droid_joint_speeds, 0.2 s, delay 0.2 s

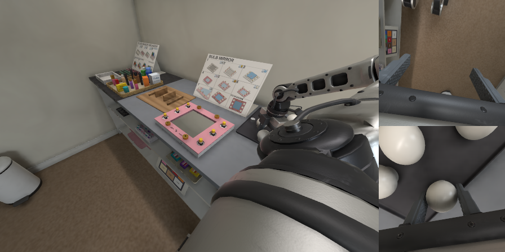R joints 48 126 -89 105 -72 53 103, 129 -598 34, 0 0 -100, -77 64 0, 50. L joints 146 48 -96 105 138 -113 65, 293 199 396, 0 0 -100, 0 100 0, 110. Torso joints 350. Base. Head -48 39. Camera 98 -63 433, 52 -57 -63, -74 -68 0

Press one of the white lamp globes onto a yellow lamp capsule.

[-0.09, 0.20, 0.47, 0.11, 0.16, 0.39, 0.03, 0.63, 0.00, -0.01, 0.00, 0.00, 0.00, 0.00, 0.00, 0.00, 0.000, 0.000, 0.000, 0.00, 0.00, 0.00]
